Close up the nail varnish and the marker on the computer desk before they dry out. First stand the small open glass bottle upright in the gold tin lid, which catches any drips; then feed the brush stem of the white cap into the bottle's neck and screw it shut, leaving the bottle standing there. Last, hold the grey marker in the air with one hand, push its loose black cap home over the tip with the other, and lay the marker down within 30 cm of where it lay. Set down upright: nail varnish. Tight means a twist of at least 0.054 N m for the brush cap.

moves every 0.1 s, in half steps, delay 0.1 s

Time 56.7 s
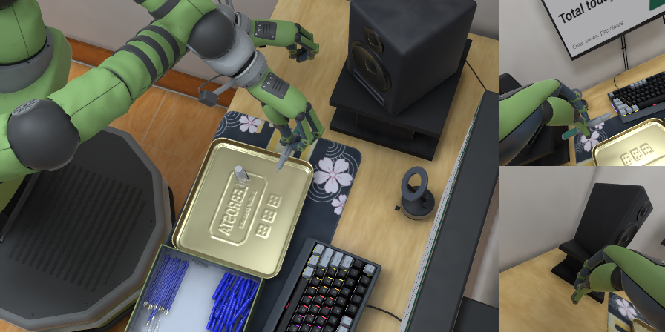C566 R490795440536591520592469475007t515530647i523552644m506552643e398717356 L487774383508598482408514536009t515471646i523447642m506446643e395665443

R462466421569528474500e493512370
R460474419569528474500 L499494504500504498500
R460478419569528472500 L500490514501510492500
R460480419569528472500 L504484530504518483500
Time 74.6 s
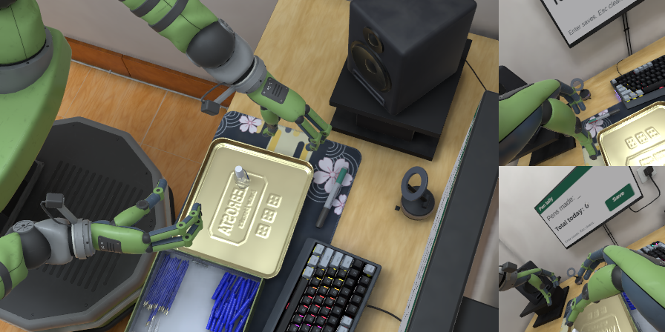C566 R439769356566534567574485435071t515498645i523584644m506584644e334706272 L486780388506600494407507535070t515502645i523417644m506417644e394666437

hold
hold
hold
hold
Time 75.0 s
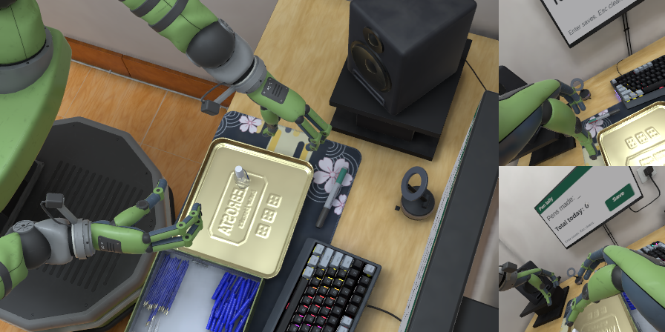C566 R439769356566534567574485435071t515498645i523584644m506584644e334706272 L486780388506600494407507535070t515502645i523417644m506417644e394666437

done
